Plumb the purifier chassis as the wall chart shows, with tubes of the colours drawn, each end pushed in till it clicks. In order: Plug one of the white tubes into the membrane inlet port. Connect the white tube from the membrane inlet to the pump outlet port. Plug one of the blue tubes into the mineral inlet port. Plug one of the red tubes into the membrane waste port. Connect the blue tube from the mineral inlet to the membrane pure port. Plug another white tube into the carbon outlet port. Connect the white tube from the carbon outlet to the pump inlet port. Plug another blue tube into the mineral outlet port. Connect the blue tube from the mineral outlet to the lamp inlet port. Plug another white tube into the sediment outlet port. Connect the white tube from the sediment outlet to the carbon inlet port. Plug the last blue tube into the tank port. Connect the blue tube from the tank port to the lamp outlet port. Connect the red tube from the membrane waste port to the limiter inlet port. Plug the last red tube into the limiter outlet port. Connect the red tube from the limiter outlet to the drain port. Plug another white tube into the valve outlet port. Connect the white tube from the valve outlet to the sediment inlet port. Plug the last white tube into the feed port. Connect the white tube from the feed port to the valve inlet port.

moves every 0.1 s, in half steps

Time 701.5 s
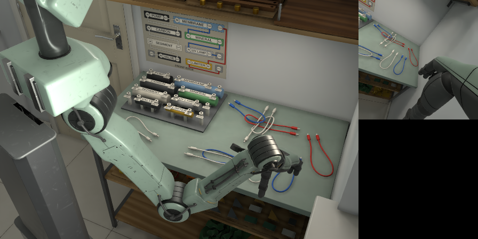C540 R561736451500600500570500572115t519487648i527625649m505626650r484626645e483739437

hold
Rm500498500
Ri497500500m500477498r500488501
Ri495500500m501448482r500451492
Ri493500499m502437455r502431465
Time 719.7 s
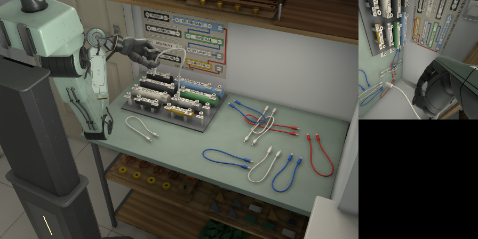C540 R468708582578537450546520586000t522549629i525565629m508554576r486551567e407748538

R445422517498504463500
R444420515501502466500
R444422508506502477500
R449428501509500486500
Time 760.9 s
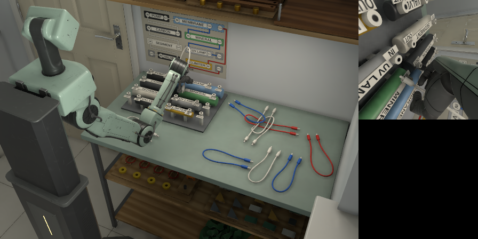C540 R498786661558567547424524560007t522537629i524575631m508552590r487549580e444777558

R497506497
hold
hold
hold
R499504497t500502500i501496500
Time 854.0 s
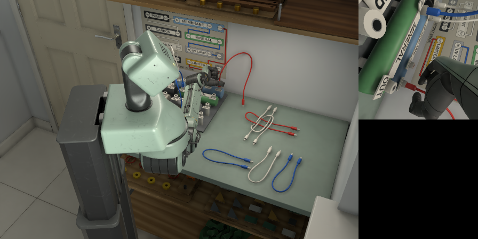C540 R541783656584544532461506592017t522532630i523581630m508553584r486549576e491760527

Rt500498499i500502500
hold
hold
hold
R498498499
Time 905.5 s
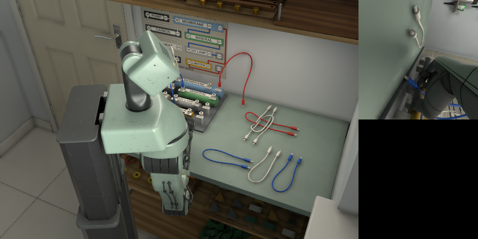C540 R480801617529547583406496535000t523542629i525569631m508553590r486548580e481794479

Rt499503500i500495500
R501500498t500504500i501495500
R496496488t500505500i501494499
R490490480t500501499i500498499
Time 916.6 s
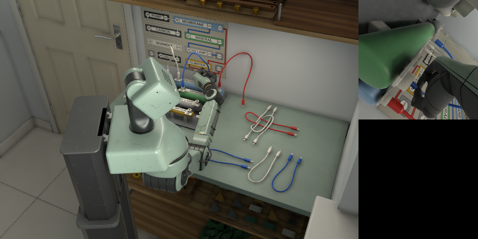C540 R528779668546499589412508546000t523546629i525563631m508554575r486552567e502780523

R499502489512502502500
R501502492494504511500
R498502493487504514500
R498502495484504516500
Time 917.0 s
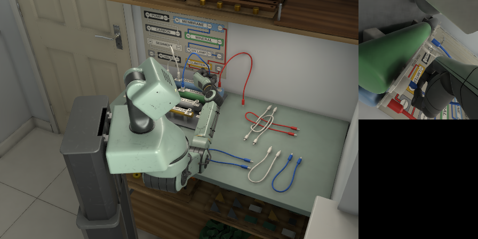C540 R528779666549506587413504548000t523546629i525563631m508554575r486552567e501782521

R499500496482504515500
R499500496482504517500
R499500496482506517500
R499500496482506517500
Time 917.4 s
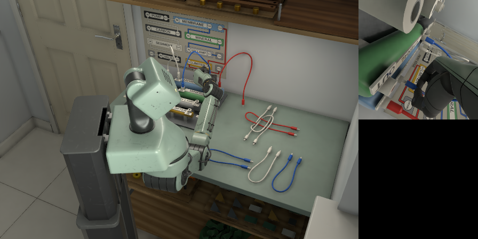C540 R528780666550523584414500551000t523547629i525563631m508554575r486552567e501780523

R498500495482504517500
R498500495482504517500
R500500494482506517500
R498500493482504515500i505477483
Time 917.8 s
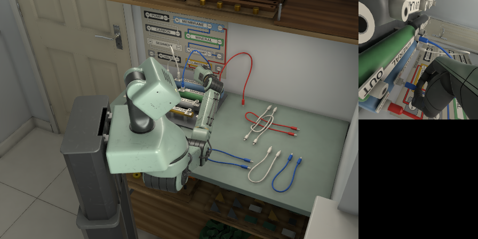C540 R529780665549539578416496555000t523547630i525563631m508554575r486552567e502777525

R498500495486502510500
R497502497
hold
hold
R493510496
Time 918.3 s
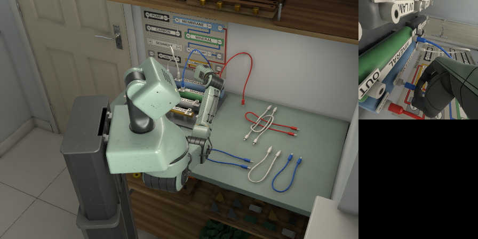C540 R529780664549543576417496555000t523547630i525563631m508554575r486552567e502775527

R491518495
R491526495
R495530496
R498530499t504525483
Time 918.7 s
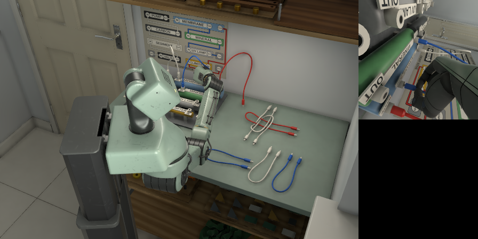C540 R528782664549542576417496555000t522547630i525563630m508554575r486552567e502776526

R499534502
R497536501
R496536499
R495536496
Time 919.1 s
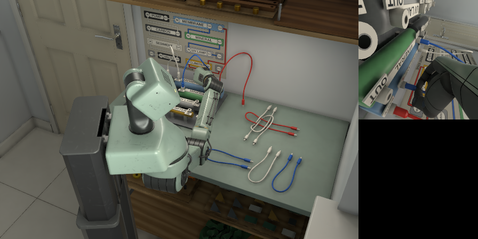C540 R528783664549543576417496555000t522547629i525563630m508554575r486552567e502776526

R494532494
R495532496
R497530497
R497522497
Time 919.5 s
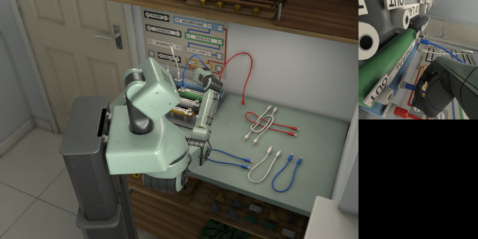C540 R528783664549542576417496555000t522547629i525563631m508554575r486552567e502776526

R497512497
R497506497
R496504499
R496504499
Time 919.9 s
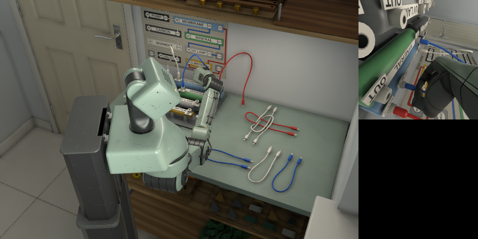C540 R528783664549544576417496555000t522547629i525563630m508554575r486552567e502776526

hold
R497504497
hold
Rt504524484i505478484m500500501
Rt503516489i503486489m500499504r500499503
Rt501500496i500503497m500498508r500497507
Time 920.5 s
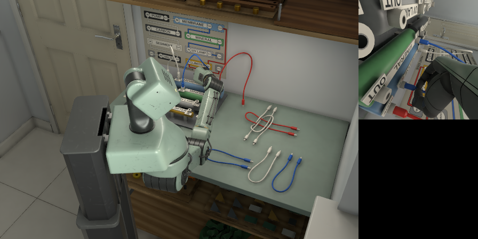C540 R528783664549543576417496555000t522547629i525563630m508553578r487551569e502776526

Rt500489501i498515500m499501509r500499509
R496504499t500486502i498516501m499500510r500499507
Rt500487502i498513501r500499508
Rt500495499i499504500r500499507
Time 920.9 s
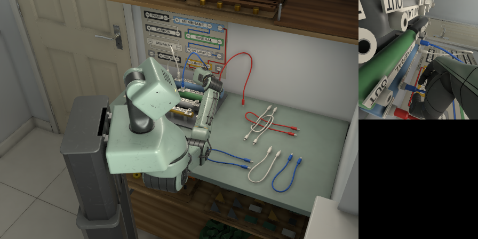C540 R527783664548544576417496555015t522532630i523580630m508552589r487548580e502776526

Rt500500499
hold
Ri500499500r500500501
hold
R498498493r500500499
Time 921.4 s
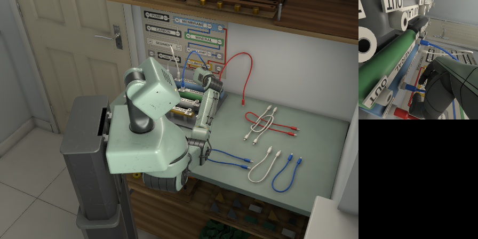C540 R527783663548544576417496555014t522533629i523580630m508552589r487548583e502776526

R494496487
R493494483r500500498
R493494478
R492494468497500501500
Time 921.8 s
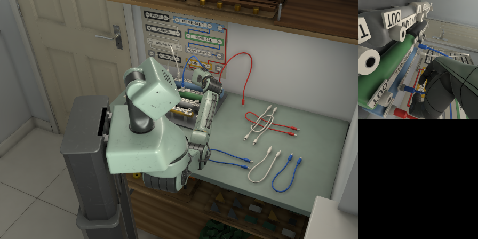C540 R526782659548544576417496555014t522534629i523580630m508552589r487548581e501780523

R493490458497500503500r500500499
R496490444491500508500
R504488434486502510500
R518490422478502514500
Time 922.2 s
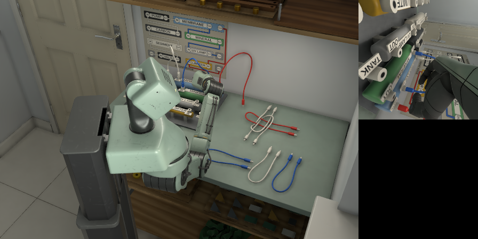C540 R525780646546552572417496556014t522534629i523580630m508552589r487548580e501786518

R533494416473502518500
R545498418471502522500
R553502425469502523500
R559502432469502523500
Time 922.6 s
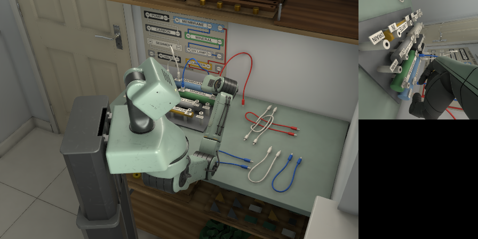C540 R535781628537572558418495558014t522534629i523580630m508552589r487548580e509785515

R564504435469502521500
R566506436469502523500
R566506436469504523500
R569506435469504523500
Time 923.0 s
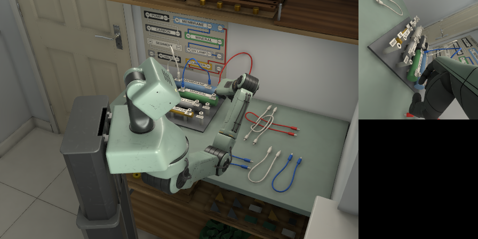C540 R549783613524588540421495560014t522534629i523580630m508552589r487548580e520779515

R569508435469502523500
R569510435469502521500
R568514437469504521500
R563520441472504520500
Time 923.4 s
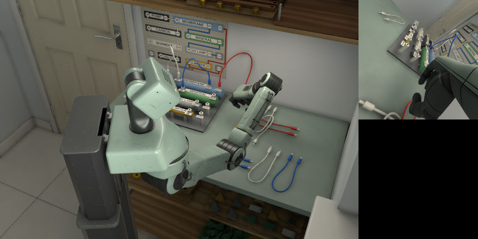C540 R563786598509598519423495563014t522534629i523580630m508552589r487548580e533770514

R557524445475502519500
R545530456481502512500
R534534467487502508500
R519534481
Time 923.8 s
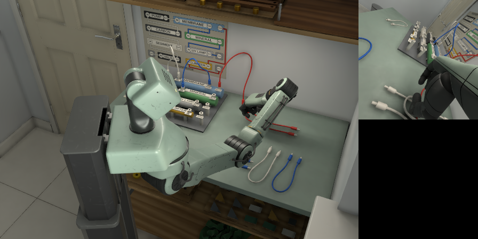C540 R571793588500600506424496565014t522533629i523580630m508552589r487548580e540764511

R509526492
R501516496
hold
hold
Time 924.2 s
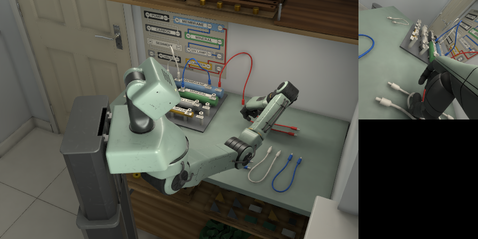C540 R572796588500600506424496565014t522533629i523580630m508552589r487548580e540765510

hold
hold
R500490500e500490500
R500476500e500476500
R500460500e500462500
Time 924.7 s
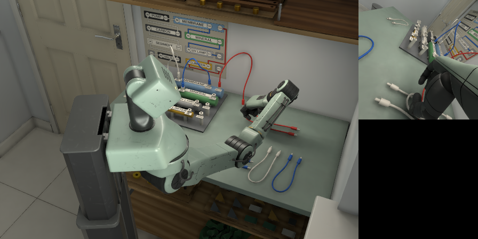C540 R572794588500600506424496565014t522533629i523580630m508552589r487548580e540763510

R500450500e502456501
R500450500e502456501
R500456500e500458500
R500458500e500458500
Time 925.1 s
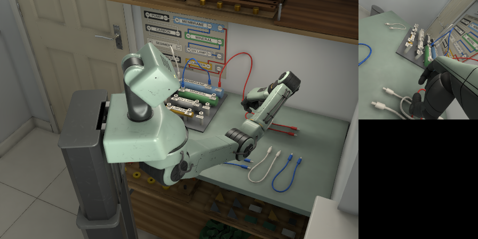C540 R572783588500600506424496565014t522533629i523580630m508552589r487548580e541753511

R500458500e500458500
R498460499e500460500
R500466500e498462499
R500478500e499468497
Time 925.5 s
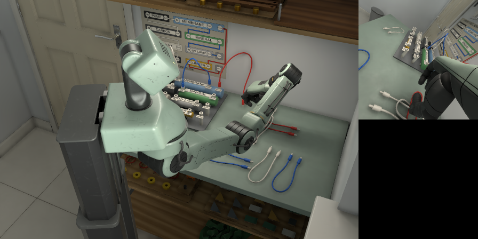C540 R572774588500600506424496565014t522533629i523580630m508552589r487548580e541744511

R501490498
hold
R500500500
hold
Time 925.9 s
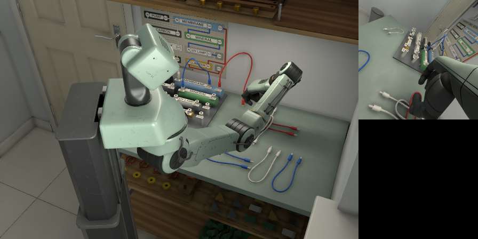C540 R572773588500600506424496565014t522533629i523580630m508552589r487548580e540742510

hold
R500514500
R500532500
R500548500496496499500
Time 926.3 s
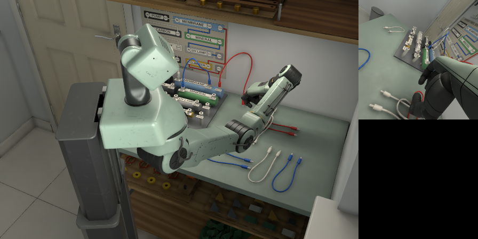C540 R572778588500600506424497565014t522533629i523580630m508552589r487548580e540743510

R500556500492494497500
R498562499491490495500
R498564499489488494500
R500560500491492495500
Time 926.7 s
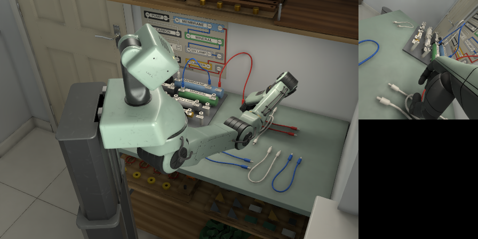C540 R572792588503600498419504559014t522533629i523580630m508552589r487548580e539741512

R500552500495496496500
R500540500
R500526500
R500514500
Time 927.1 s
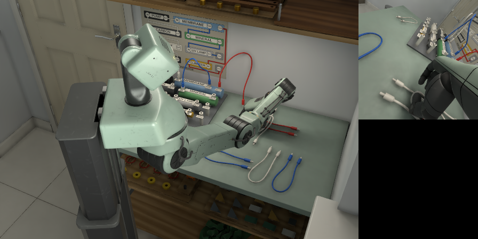C540 R572800587504600497418505558014t522533629i523580630m508552589r487548580e539741513

hold
hold
hold
hold
R491510495500498500500t500501499i500498500
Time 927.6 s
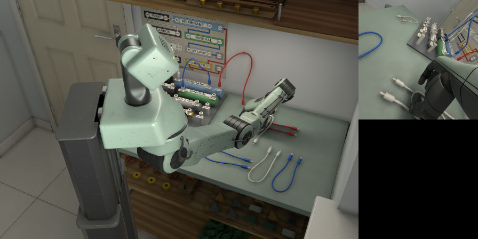C540 R572801587504600497418505558014t522534629i523580630m508552589r487548580e539741513

R480522489t500505499i500495500
R477534488500496500500t501506498i501495498m500500499r500500499
R479538488t500499500i500499500m501500500r500500499
R486536493t500501501i500499501r500500501
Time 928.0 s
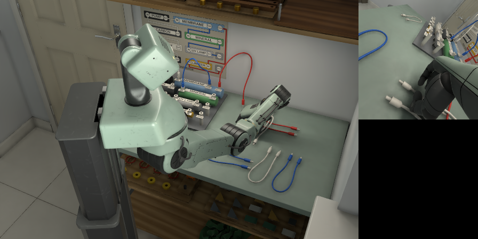C540 R567808585505600497417505556008t522537628i524576630m508552589r487548579e535748511

R493528496t500503498i501494498m500500499r500500499
R499516497t500499500i500499500m500500501r500500501
Rt500499500i500499500
R500498500500498500500t500499501i500502501m500500501r500500501
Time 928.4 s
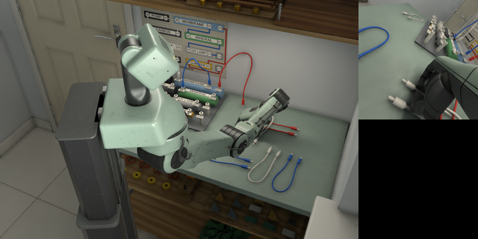C540 R567811585504600497417505556007t522537628i524574630m508552590r487548580e535749510

R500498500t500501501
hold
R500502500t500502500i500499500
R500508500t500505500i500496500
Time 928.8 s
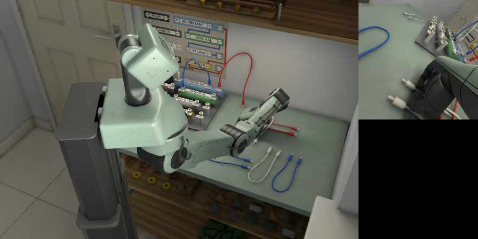C540 R567811585504600497417505555005t522539629i524573630m508552590r487548580e535749511

R500516500
R500516500i500496500
Rt500503500i500496501
R503508499
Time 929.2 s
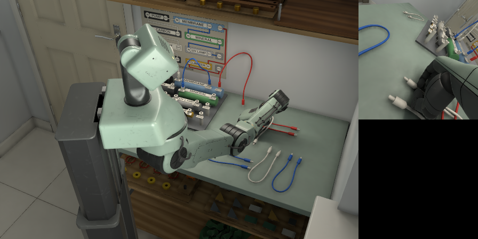C540 R566813585504600497417505555000t522544629i525568630m508552590r487548580e535748511

Rt500503500i500496501
Rt500504500i501496501
R501510498
Rt500500499i500500501
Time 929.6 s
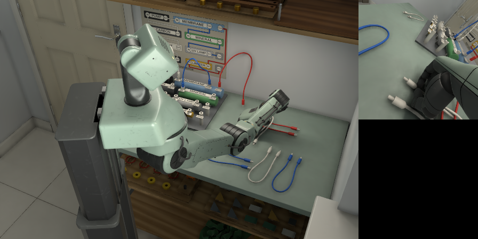C540 R567813585504600497417505555000t523545630i525566631m508552590r487548580e535748511

R501508496t501510495i501492496m500500498r500500498
R501504496t502519489i503484490m500499496r500500496
R501494496t504525484i505478485
R501480498t503524484m500500496r500500496
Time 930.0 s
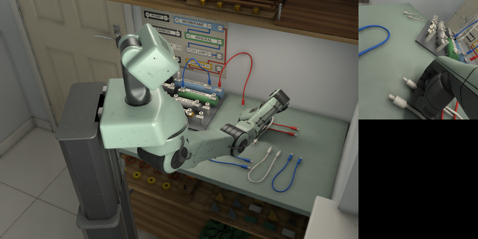C540 R567812585504600497417505555000t523547629i525564629m508551586r487548576e535748511

R500468500t502520487i504483489m500500496r500500497
R498462499t502516490i503487492m500500496r500500497
R500462500t501512493i502490495m500500496r500501497
R500476500t501511494i502491496m500500496r500501497
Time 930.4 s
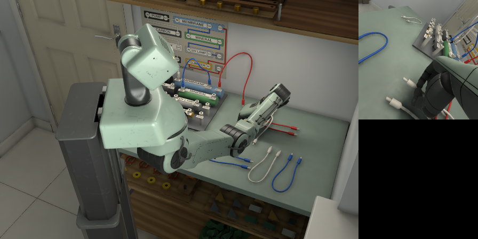C540 R567804585505600497417506555000t523546629i525564630m508552581r487549572e535749510

Rm500500496r500501497
Rt500512493i501490495r500501497
Rt500512493m500501498r500501497
Rr500501498
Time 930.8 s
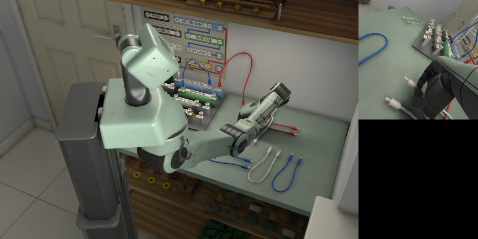C540 R567804585504600497417505555000t523546629i525564630m508552577r487550568e535749511

Rm500502499r500502499
hold
Rm500501499
hold
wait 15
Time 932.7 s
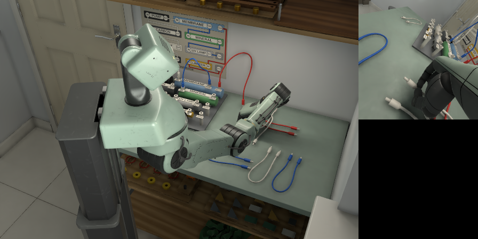C540 R567804585504600497417505555000t523546629i525564630m508554576r487552568e535749511

hold
hold
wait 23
R499486497501504496500
R497472497504508493500
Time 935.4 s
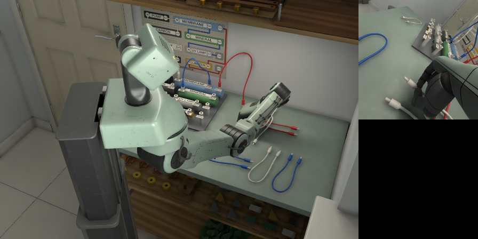C540 R567803585506600497417506556000t523546629i525564630m508554576r487552568e534750510

R494460494505510491500t501514492i502488493
R492452491503510491500t502516491i503486492
R492444491504512489500t501518489i501484490
R493438489505516485500t501522486i500482487
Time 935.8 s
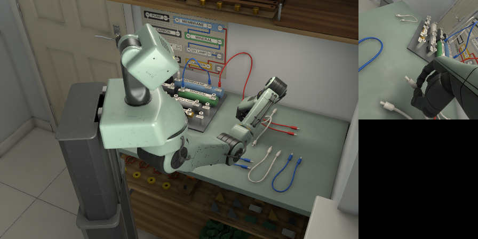C540 R566792583513599500423510563000t523547629i526564630m508554576r487552568e530757507

R492436487508520482500t503524484i504479485
R489436488509522480500t503525483
R489438488508524477500
R491442489508524477500
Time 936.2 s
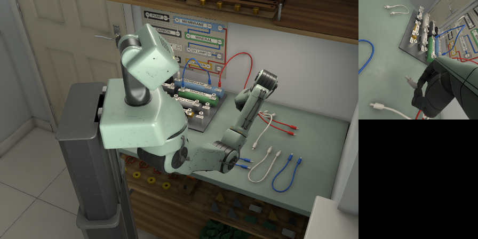C540 R565778581529596504437516576000t523547629i525564630m508554576r487552568e524764504

R491448489510524478500
R491450489510524476500
R491452489508524475500
R491452489508524475500
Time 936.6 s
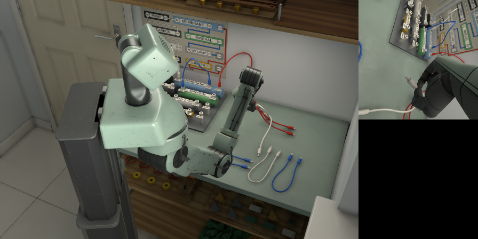C540 R563767578546589504455520587000t523547629i525564630m508554576r487552568e518768503

R491454489508524475500
R491456490508524475500
R492456491510524476500
R493456489510526476500
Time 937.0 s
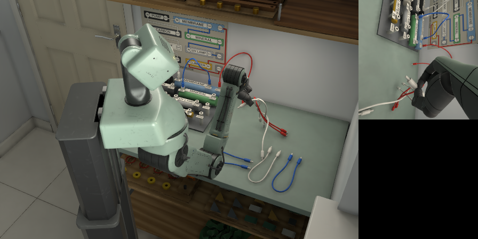C540 R562756576562579500476518595000t523547629i525564630m508554576r487552568e511771504

R491454489508526475500
R489454490508524475500
R489454488508524475500
R489452488509524474500
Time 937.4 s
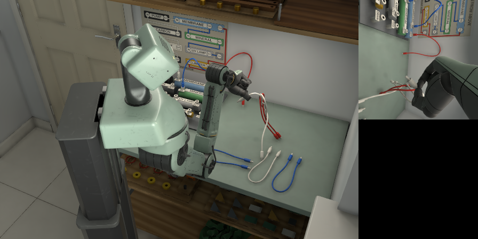C540 R561746573574567493498514599000t523547629i525564630m508554576r487552568e504772506

R489446488509526474500
R488442485508526475500
R488438485508522477500
R488436485507520479500
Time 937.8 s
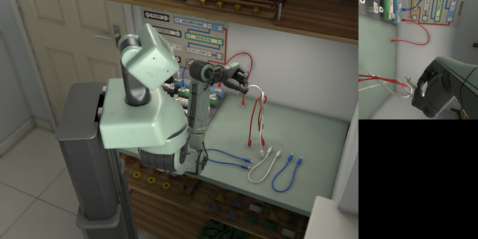C540 R559733569582554483518505598000t523547629i525564630m508554576r487552568e497771510

R488440485506516483500
R490446486504510489500
R492458487502506494500
R495468490
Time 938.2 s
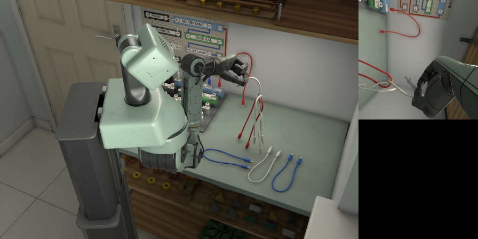C540 R557721566585548477526499596000t523547629i525564630m508554576r487552568e494768515

R498482495
hold
hold
hold
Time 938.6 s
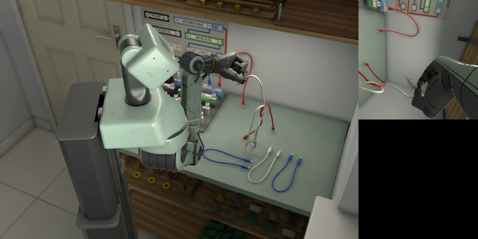C540 R557718565585548477527499596000t523547629i525564630m508554576r487552568e494766516

hold
hold
hold
hold
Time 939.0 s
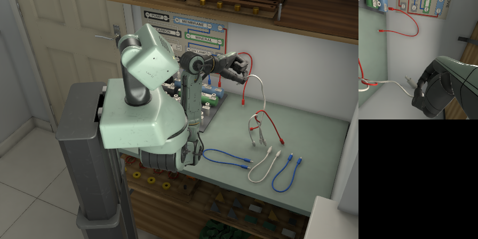C540 R557719565585547477527500596000t523547629i525564630m508554576r487552568e494766516

hold
hold
hold
hold
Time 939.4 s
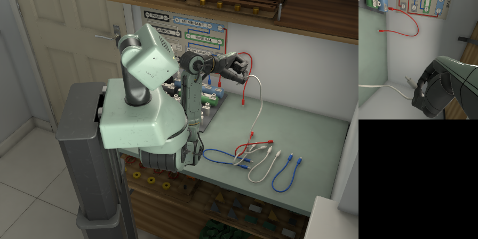C540 R557719565585547477527500596000t523547629i525564630m508554576r487552568e494766516

hold
hold
hold
hold
